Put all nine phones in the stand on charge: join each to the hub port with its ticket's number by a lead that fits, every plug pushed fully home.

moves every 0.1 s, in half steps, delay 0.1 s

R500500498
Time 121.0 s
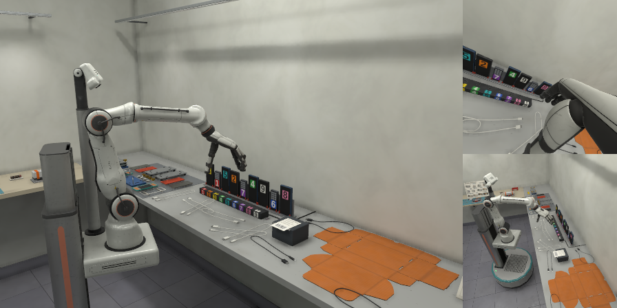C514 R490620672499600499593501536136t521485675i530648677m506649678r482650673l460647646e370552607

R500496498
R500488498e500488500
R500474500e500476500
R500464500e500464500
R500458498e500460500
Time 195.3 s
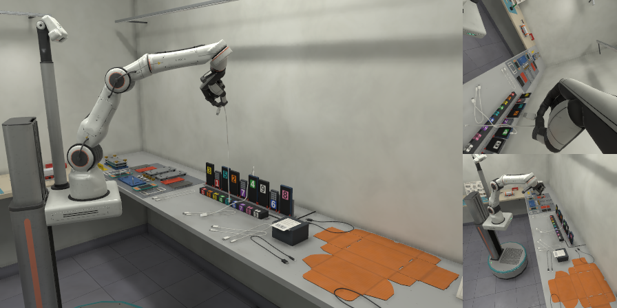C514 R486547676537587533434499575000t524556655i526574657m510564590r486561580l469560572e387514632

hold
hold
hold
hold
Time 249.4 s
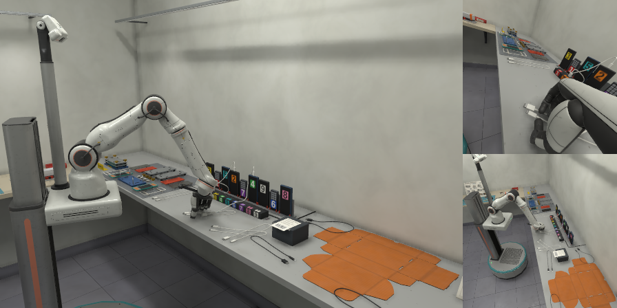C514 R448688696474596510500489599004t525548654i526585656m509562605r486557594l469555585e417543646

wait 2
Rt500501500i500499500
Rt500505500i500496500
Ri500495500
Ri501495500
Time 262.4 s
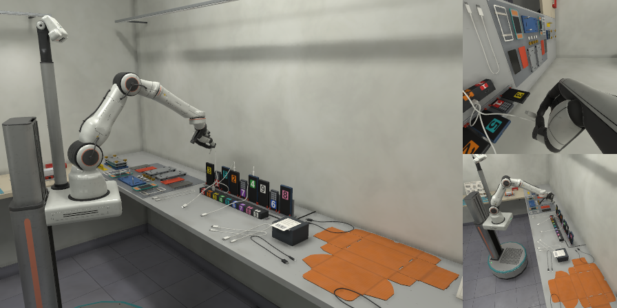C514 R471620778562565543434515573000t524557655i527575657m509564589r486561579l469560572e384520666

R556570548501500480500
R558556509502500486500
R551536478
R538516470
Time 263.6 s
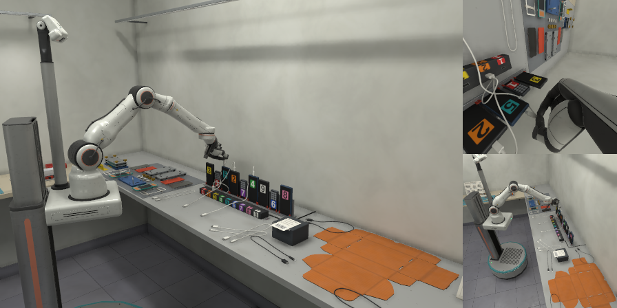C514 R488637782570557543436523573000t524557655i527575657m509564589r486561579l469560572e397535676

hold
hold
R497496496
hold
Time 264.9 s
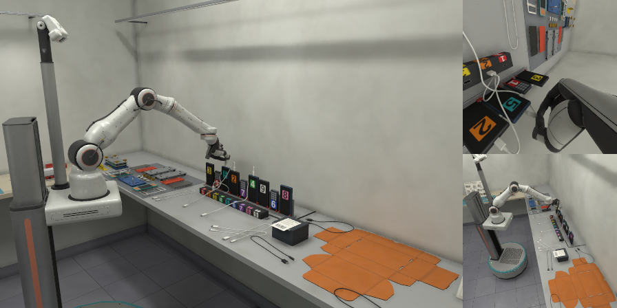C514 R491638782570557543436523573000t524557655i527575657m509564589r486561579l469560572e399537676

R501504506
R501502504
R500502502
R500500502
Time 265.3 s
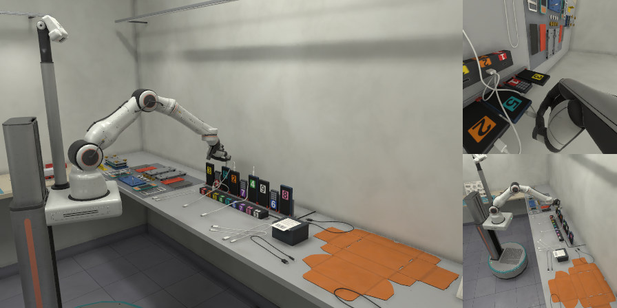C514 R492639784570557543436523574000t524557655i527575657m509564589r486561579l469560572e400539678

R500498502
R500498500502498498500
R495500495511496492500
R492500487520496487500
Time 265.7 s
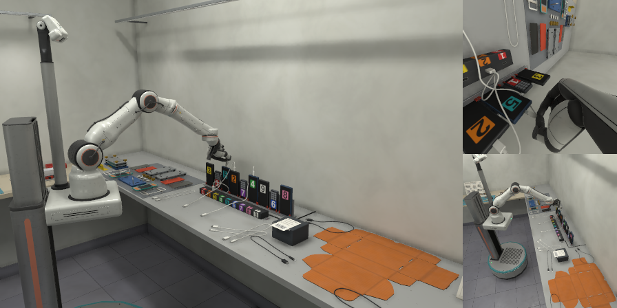C514 R492640785570556544436523573000t524557655i527575657m509564589r486561579l469560572e400540678

R491500483525494482500
R491502483527492478500
R491504481528492475500
R491506479531492477500
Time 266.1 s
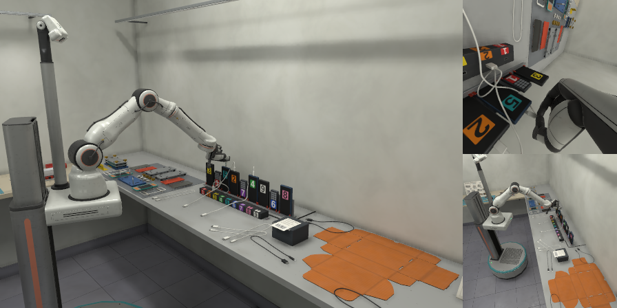C514 R491639783574539555435519574000t524557655i527575657m509564589r486561579l469560572e401538676

R495506481528496485500
R501506484524498500500
R504504487524500510500
R504504487523500515500
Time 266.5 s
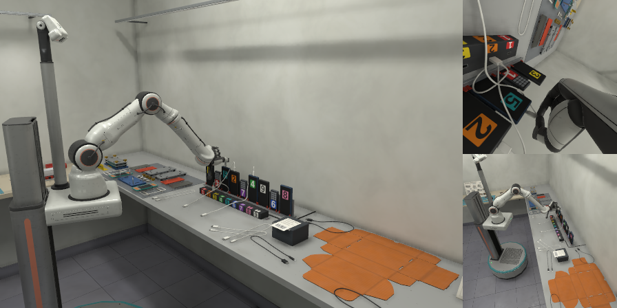C514 R490638780575520563434510575000t524557655i527575657m509564589r486561579l469560572e405542675

R502504489516500512500
hold
R499504496
hold
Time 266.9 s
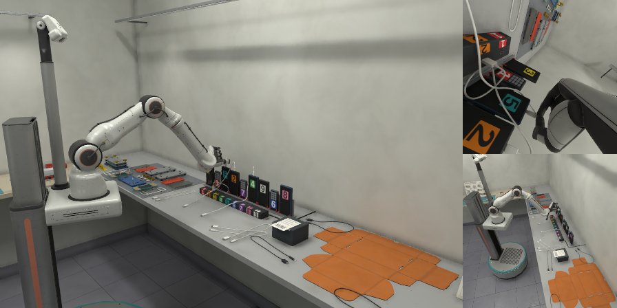C514 R491638779573518565434496575000t524557655i527575657m509564589r486561579l469560572e408546674

hold
R497510496498498498500
R497514496495496497500
R499518496496496499500
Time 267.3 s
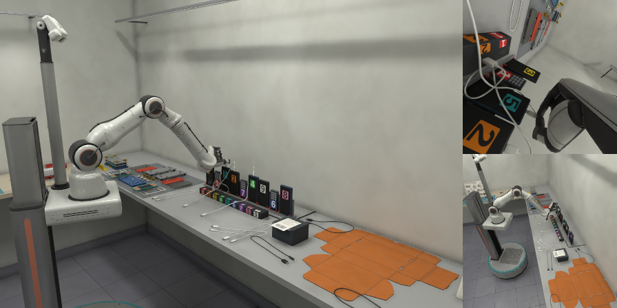C514 R491638779573518566434497575000t524557655i526575657m509564589r486561579l469560572e408546674

R499522496498496500500
R499524496
R499528496
hold
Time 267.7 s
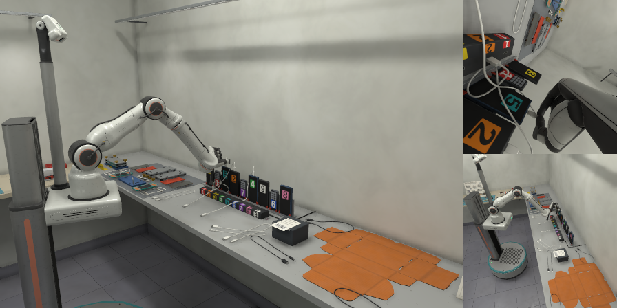C514 R491639779572517568431499573000t523557655i526575657m509564589r486561579l469560572e409547674

R499520496
R499514496
R497508496
R497502496
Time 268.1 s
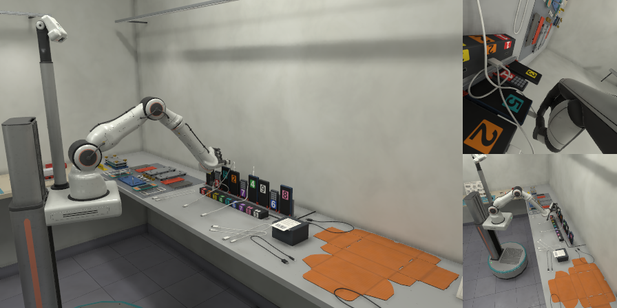C514 R491640779571518568431499573000t523557655i526575657m509564589r486561579l469560572e409548674

R499498496
R499496496
hold
hold
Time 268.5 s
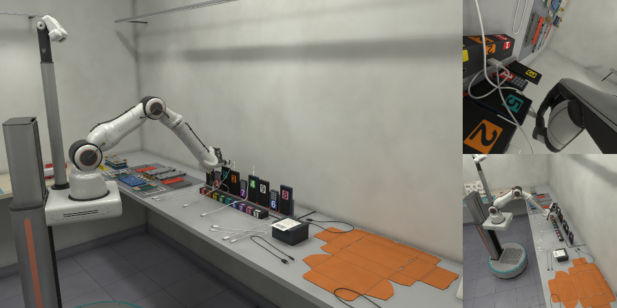C514 R491640779572519567432499573000t524557655i527575657m509564589r486561579l469560572e409547674

Rt501505498i501495498
Rt499500500i500499500
Rt500499500i500501500
Rt500498500i500502500
Rt500496500i499505500m500500503r500499502l500499502
Rt501492499i499509499m500499508r500498506l501497504
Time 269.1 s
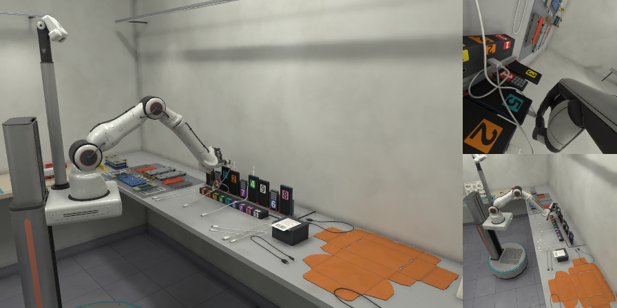C514 R491639779572518567432499573000t523556655i527576658m509564589r486561579l469560572e409547674

Rt501494499m500497511r500495507l501497508
Rm500500506r500498508l501499504
R497498496t500499500m500501505r500500505l500500502
Rm500500503r500501505l500500502
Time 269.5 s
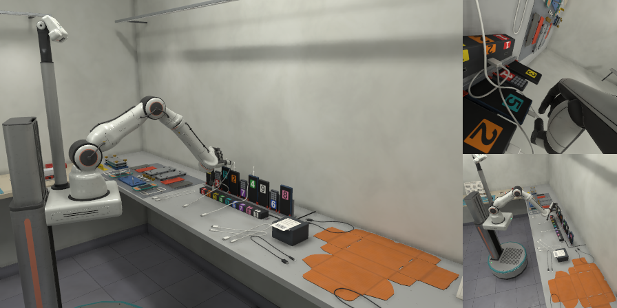C514 R491639779572518567432499573003t524549654i526585657m509561600r486557588l469557579e409547674

R497496496m500499505r500500503
R497496496m499500503r500500503l501500502
R495494493l501500502
R490490489m500500501r500500501l500500502
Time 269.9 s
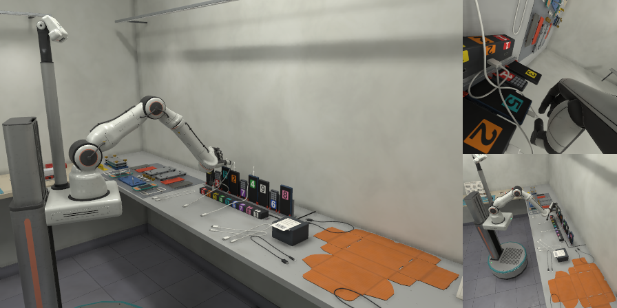C514 R490639779572518567432499573004t524548654i526585657m509562604r486557592l469557581e409546674

R483482482l500500502
R471470472l500499502
R466466463495500509500l501499501
R463472457485502523500l501499501
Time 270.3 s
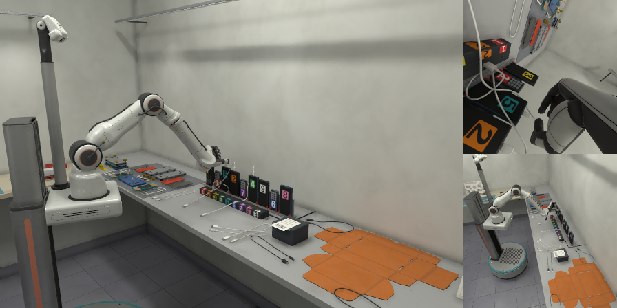C514 R487636776572518567432499573004t524548654i526585657m509561605r486557594l469556584e406541672

R469490460479504534500
R474508464474504541500
R476526465470504543500
R478532463468506543500
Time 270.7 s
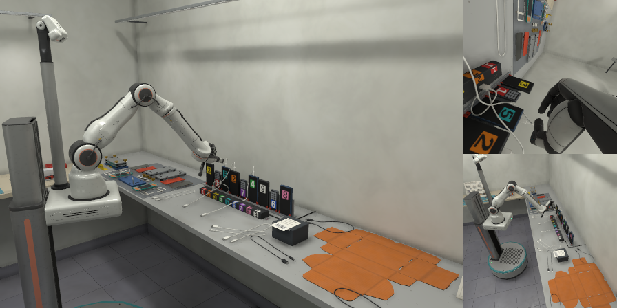C514 R479635767566542562434494575004t524548654i526585657m509561605r486557594l470555585e400531666

R478534463468506540500
R476538461467506536500
R474542462467504532500
R474540462466502530500
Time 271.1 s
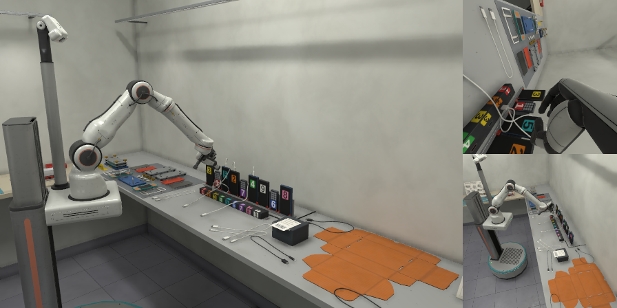C514 R474645759551573546439493579004t524548654i526585657m509561605r486557594l470555585e398528665

R474542464464500528500
R474542464461498524500
R472544464459496521500
R472542466456492517500
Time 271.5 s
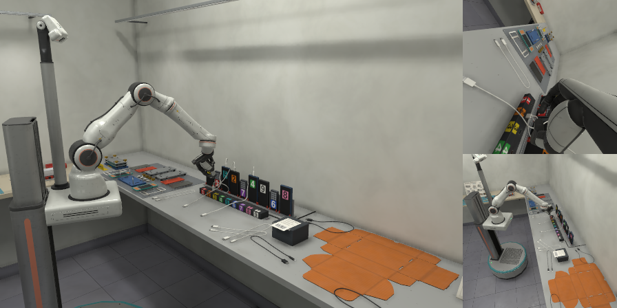C514 R467656750534591524439502579004t524548654i526585657m509561605r486557594l470555585e400531667

R473540470454488513500
R474538474453488509500
R476532477454488505500
R481526481462488502500
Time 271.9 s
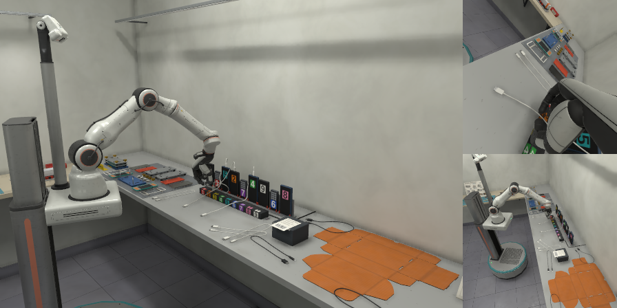C514 R461665741524597494432521571004t524548654i526585657m509561605r486557594l470555585e402538674

R486516486472490500500
R488512490480492499500
R493504495488496498500
R495502497494498499500
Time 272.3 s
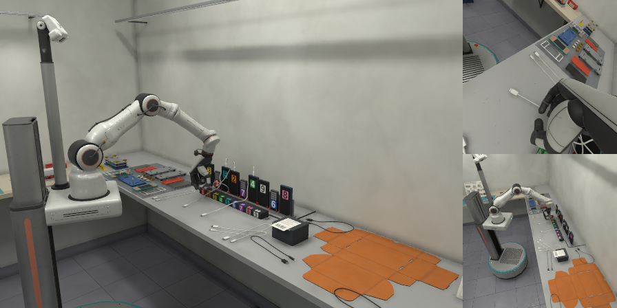C514 R459669737525593474427535559004t524548654i526585657m509561605r486557594l470555585e402544681

hold
hold
R498498498
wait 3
R497484496
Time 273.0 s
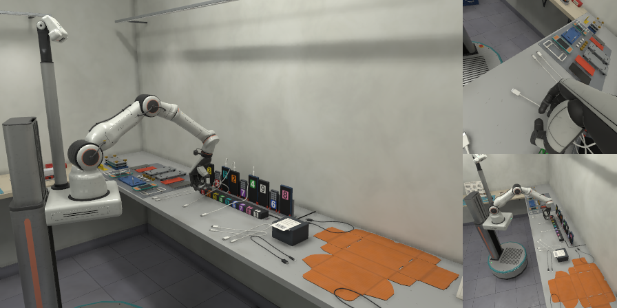C514 R458670737525593472427537557004t524548654i526585657m509561605r486557594l470555585e402545682

R497472496500500502500
R487476494499502508500
R476496488501504518500
R463524482500506528500
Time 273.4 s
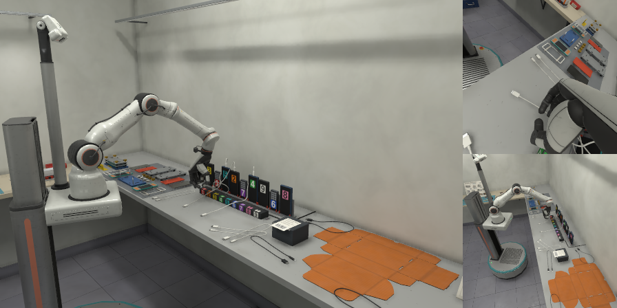C514 R457666737523593472426536557004t524548654i526585657m509561605r486557594l470555585e401544681

R456546477501508534500
R454558475502506536500
R454554477501504534500
R461546482501504530500
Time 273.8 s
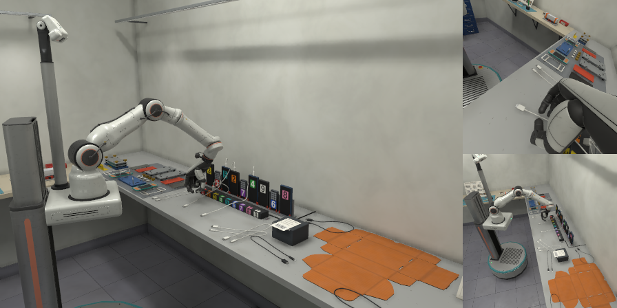C514 R447674733500596472423518561004t524548654i526585657m509561605r486557594l470555585e407551681

R469534485502502524500
R480522489502500516500
R487512492502500510500
R493506495501500506500
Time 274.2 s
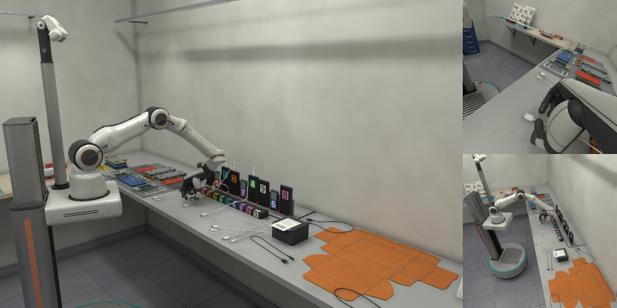C514 R439682730483595473421503562004t524548654i526585657m509561605r486557594l470555585e412560681

R497502496
R497500496500500502500
hold
R500500498
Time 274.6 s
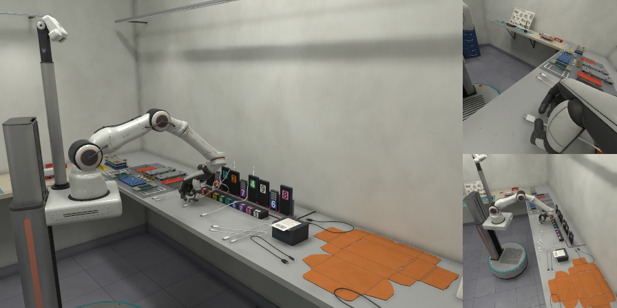C514 R438683730480594474421500562004t524548654i526585657m509561605r486557594l470555585e413562681

hold
hold
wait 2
R500502498502498500500
R500508498
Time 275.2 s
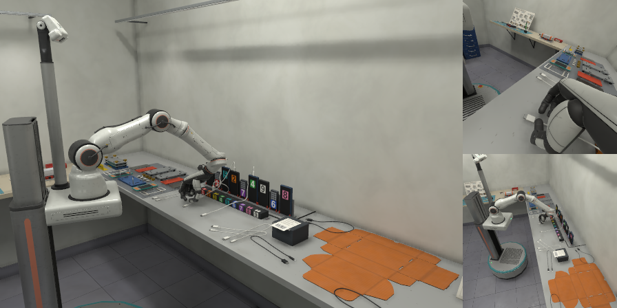C514 R438683730480594474421500562004t524548654i526585657m509561605r486557594l470555585e413563681

R500510498500496500500
R502508500
R502506500502496498500
R500506498
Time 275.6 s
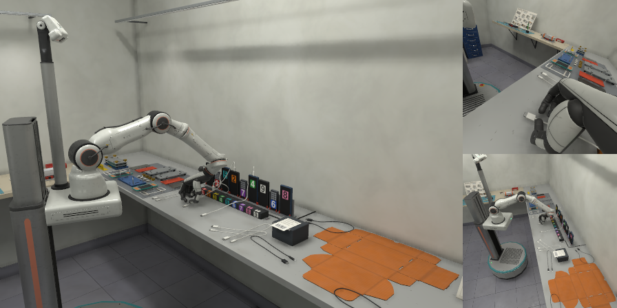C514 R438686730480594474420500560004t524548654i526585657m509561605r486557594l470555585e413565682

R498508498
R500508498
R500508498500500500500
R500506498
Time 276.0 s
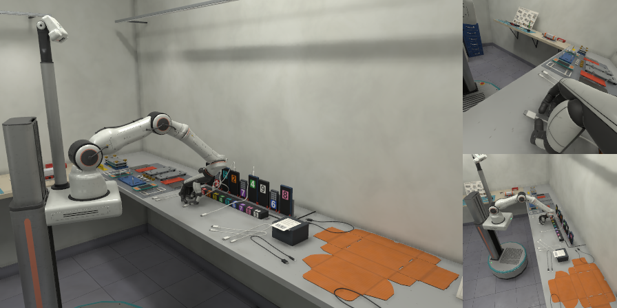C514 R439688730481595474419500559004t524548654i526585657m509561605r486557594l470555585e414566682

R498508498
R500508498
R500498498
Ri499500501
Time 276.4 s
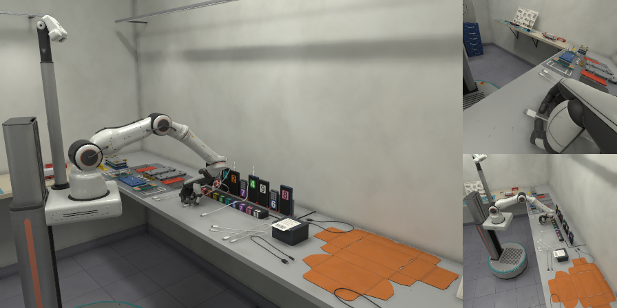C514 R439689730481595474419500559003t525549654i526585656m509561605r486557594l470555585e414567682

hold
R497498496
hold
hold
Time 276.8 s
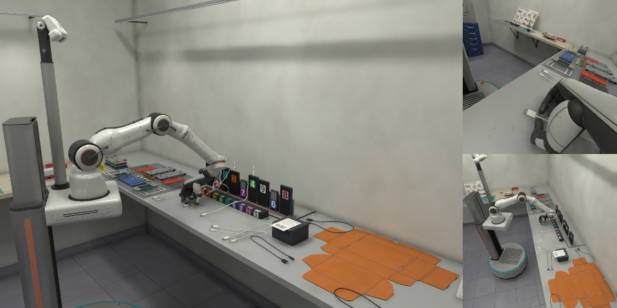C514 R439689730481595474419500559004t524548654i525585657m509561605r486557594l470555585e414567682

Rt500503500i500496500
Rt500505500i501495500
Ri501495500
Rt500503500i501495500
Rt500503500i500495500
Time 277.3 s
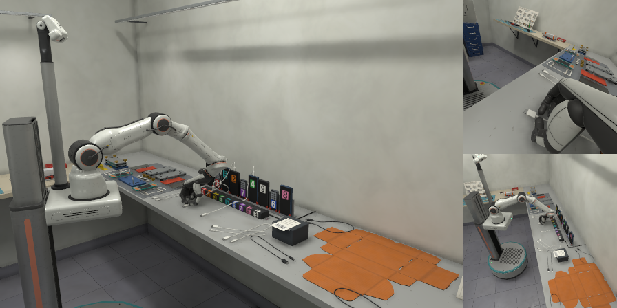C514 R439689730481595474419500559000t524553654i526581657m509561605r486557594l470555585e414567682

Rt500503500i500495500
Rt500503500i500496500
Rt500504500
Rt500504500i500499500
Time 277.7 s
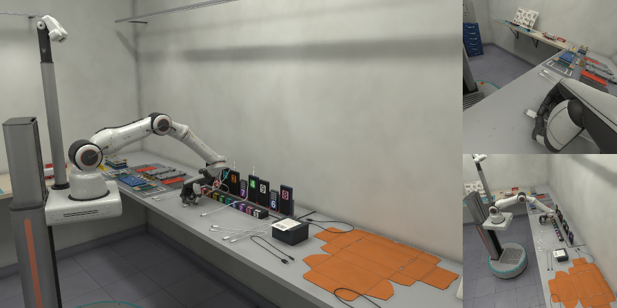C514 R439689730481595474419500559000t524556655i526576657m509561605r486557594l470555585e414567682

Rt500500499i500498499
Rt500503498i501494497m500500498r500500499l500500498
Rm500500496r500500496l500501497
Rm500500496r500500496l501501496
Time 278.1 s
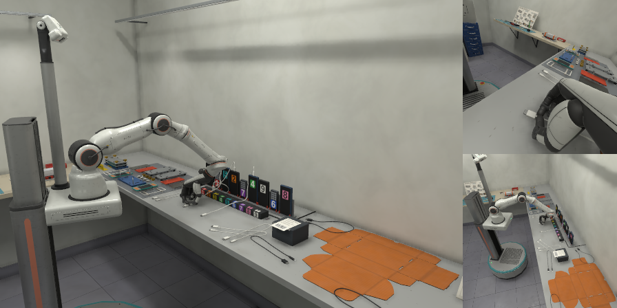C514 R439689730481595474419500559000t524556655i526575657m509561605r486557593l470555584e414567682

Rm500500496r500500496l501501497
Rm500500496r500501496l500501497
Rm500500496r500501496l500501497
Rm500500496r500501496l500501497
